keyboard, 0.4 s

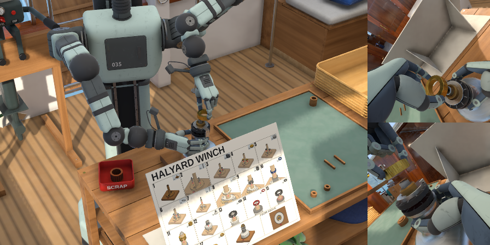R 51 1050 1379, 82 14 56, 56 -1 -83, 44, tips 13 11 104, 18 67 105, 3 67 105, -10 69 102. L 62 956 1376, 0 100 -1, -47 0 89, 24, tips 12 -15 104, 12 -64 105, 6 -38 52, -8 -36 47. Base. Camera 1172, 0 59 81, 100 0 0

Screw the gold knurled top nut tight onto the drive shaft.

R> x15 L> a10 f25 w4 x15
